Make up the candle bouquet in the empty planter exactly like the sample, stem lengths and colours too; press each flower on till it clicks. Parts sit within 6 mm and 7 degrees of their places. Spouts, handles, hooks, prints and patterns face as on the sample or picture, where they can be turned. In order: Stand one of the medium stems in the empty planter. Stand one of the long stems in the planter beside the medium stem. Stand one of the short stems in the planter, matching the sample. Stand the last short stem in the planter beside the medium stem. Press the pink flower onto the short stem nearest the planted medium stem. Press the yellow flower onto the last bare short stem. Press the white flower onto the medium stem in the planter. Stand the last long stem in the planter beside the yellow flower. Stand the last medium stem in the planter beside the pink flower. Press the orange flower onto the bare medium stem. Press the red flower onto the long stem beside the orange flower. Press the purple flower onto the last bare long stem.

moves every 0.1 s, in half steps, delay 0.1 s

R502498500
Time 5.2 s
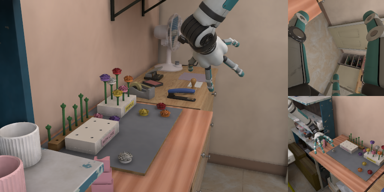C519 R562553485541550576591471470158t500410647i585472647m553573647r447573647l415472647e596445410

B503499500
B510495500
R502500502 B520490500
B530486500
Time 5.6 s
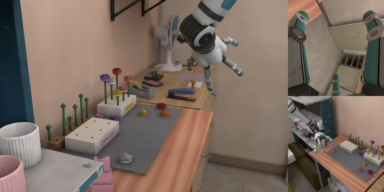C519 R560553487541550576591471470158t500410647i585472647m553573647r447573647l415472647e595445411

B538482500
B544479500
B548478500
B549478500
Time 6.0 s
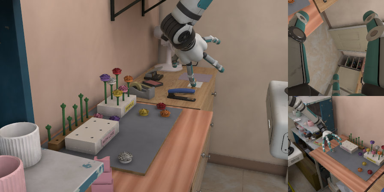C519 R547553501541550576591471470158t500410647i585472647m553573647r447573647l415472647e583445423

B547478500
B543479500
B538482500
B531486500
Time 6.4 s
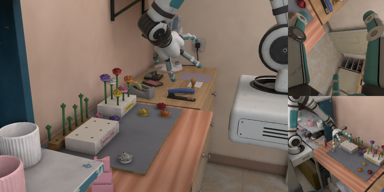C519 R530553518541550576591471470158t500410647i585472647m553573647r447573647l415472647e565445442

B522490500
B512495500
hold
hold
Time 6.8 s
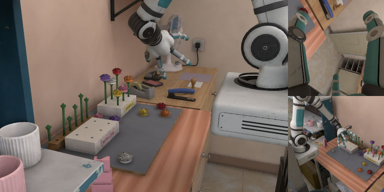C519 R525553523541550576591471470158t500410647i585472647m553573647r447573647l415472647e560445446

hold
hold
hold
hold
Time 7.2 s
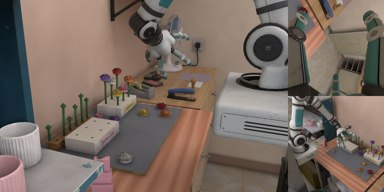C519 R525553522541550576591471470158t500410647i585472647m553573647r447573647l415472647e560445446

hold
hold
R496502501499504504500t500502500i498501500m499499500r501499500l502501500
R487506503498510510500t500505500i495502500m497496500r503496500l505502500
R478510505498518516500t500508500i492503500m495493500r505493500l508502500
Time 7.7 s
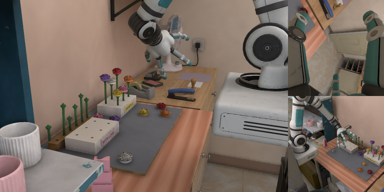C519 R524553522542551575591472469158t500411647i585472647m553572647r447572647l415472647e559445447

R472514508497522520500t500510500i491503500m494492500r506492500l509503500
R465516508497524522500t500509500i491503500m494492500r506492500l509503500
R461518508497524522500t500507500i491503500m494492500r506492500l510503500
R460518505497526524500t500506500i490503500m494492500r506492500l510503500
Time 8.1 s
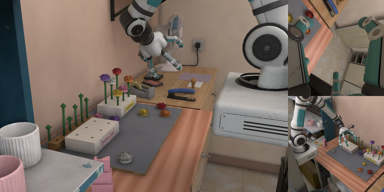C519 R518557523545558568588483456140t500422647i574476647m546563647r454563647l426476647e554447450

R460520505497526524500t500506500i490503500m494491500r506491500l510503500
R460520505497526524500t500506500i490503500m494491500r506491500l510503500
R458520505497526524500t500507500i490503500m494491500r506491500l510504500
R456520504497526524500t500508500i489503500m493491500r507491500l510504500
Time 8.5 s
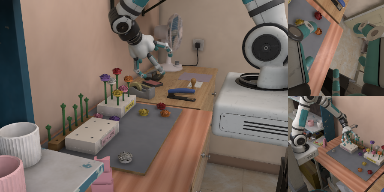C519 R509561524547568557579496439118t500430647i562480647m538553647r462553647l438480647e547451454

R454520506497526524500t500508500i489503500m493491500r507491500l511504500
R452520505495526523500t500508500i489504500m493491500r507491500l511503500
R452520503495526521500t500508500i489504500m493491500r507491500l511503500
R450522505495526521500t500509500i489504500m493491500r507491500l511503500
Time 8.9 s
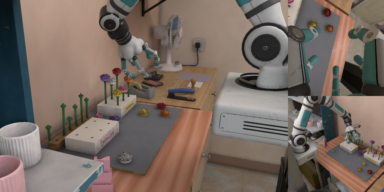C519 R498566524545577546566506425093t500440647i549484647m530542647r470542647l451484647e541455458

R450522505495526523500t500509500i489504500m493490500r507490500l511504500
R448520504495526523500t500510500i489504500m493490500r507490500l511504500
R446520504497526524500t500511500i489504500m493490500r507490500l511504500
R443522505495526523500t500511499i489503499m493490499r507490499l512504499
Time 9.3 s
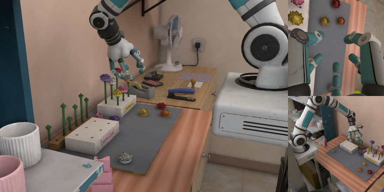C519 R487571524540585534548512413067t500452647i536488647m522531647r478531647l464488647e535460462

R443522505495526521500t500511499i494502499m496495499r504495499l506502499
R443520505493526521500t500511500i494502500m497495500r504495500l506502500
R443520505493526523500t500511500i495501500m497496500r503496500l505501500
R443522505493526523500t500511500i496501500m498497500r502497500l504501500
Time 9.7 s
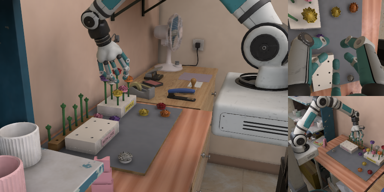C519 R473577525531592523528515405044t500466646i527491647m516522647r484522647l474492647e530466467

R443522507493526523500t500507497i488504495m492489495r507489495l512504495
R441522507493526523500t500501500i499501500m500499500r500499500l501500500
R439522507493526521500t500501501
R439524507491526521500t500506498i493502497m496494497r504495497l507502497
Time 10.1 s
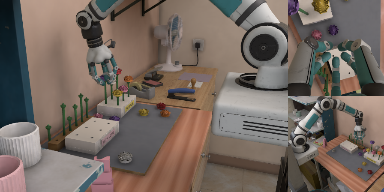C519 R460582526519597513506512401025t500476645i518494645m511515645r489515645l482494645e525473471

R440526509491526522500t500500501i502499501m501502501r499502501l498500501
R444530510491526521500t500499501l497499501
R451534509492524519500
R466536506495516513500
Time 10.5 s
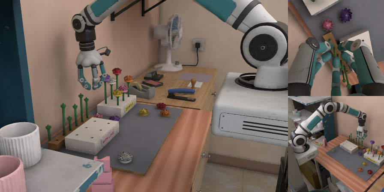C519 R446588527507600504486505401027t500477646i520494646m512516646r488517646l480494646e520481476

R481532502496508509500
R492518500
R500504500500502502500
hold
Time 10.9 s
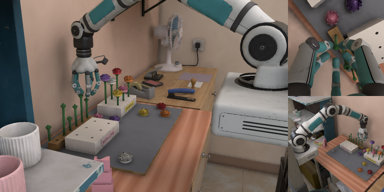C519 R440595528500600500477500403031t500476647i522493647m513518647r487518647l478493646e518487478

hold
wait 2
R504498499
R504496499
R504496499
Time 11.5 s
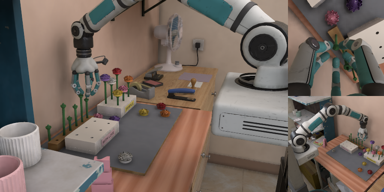C519 R441595528500600500477500403031t500476647i522493647m513518647r487518647l478493646e518487478

hold
hold
hold
R500512500
R500526500t500502500i498501500m499498500r501498500l501501500
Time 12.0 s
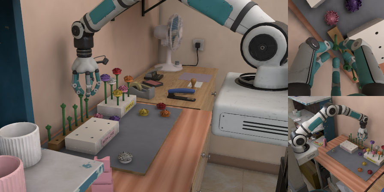C519 R441594528500600500477500403031t500476647i522493647m513518647r487518647l478493646e518487478

R500532500t500506500i495502500m497496500r503496500l504502500
R500526500m497496500r503496500
R502514498t500506500i495501500m497496500r503496500l505501500
Rt500506500i495501500m497495500r503495500l505501500
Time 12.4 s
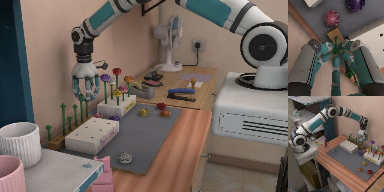C519 R440600528500600500477500403023t500481647i519494647m511516647r489516647l480494647e516490479

Rt500506500i495502500m497495500r503495500l505501500
R500498500t500501500i494502500m499499500r501499500l505502500
Rt500503498i497501498m498497498r503497498l502501499
Rt500509495i490503493m493490493r508490493l509503494
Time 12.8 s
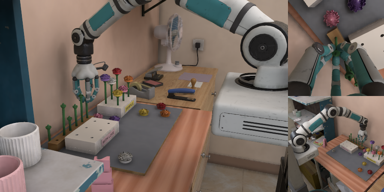C519 R440601528500600500477500403017t500484648i515495648m510513648r490513648l484495648e516490479

Rt500514492i483505488m488484488r512483488l517505489
R502494500t500517490i478507486m486481485r514480485l520506486
R504476499i479507487l520506487
R504456499
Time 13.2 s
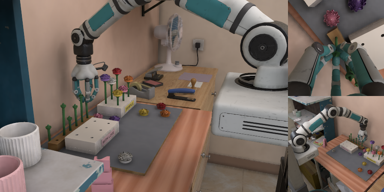C519 R440601528500600500477500403014t500486647i514495646m509512647r491512647l486495646e516490479

R502430498502506500500l519506488
R502412500500512500500
R502400498500518500500
R502396500500522500500
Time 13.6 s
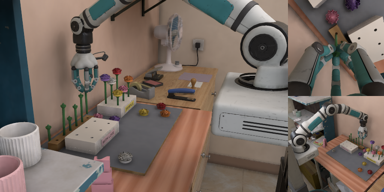C519 R440588528500600500473500404014t500486647i514496646m509512647r491512647l486495646e519484477

R502394498500524500500
R503398497498526500500
R505412479498530500500
R510434457500532500500
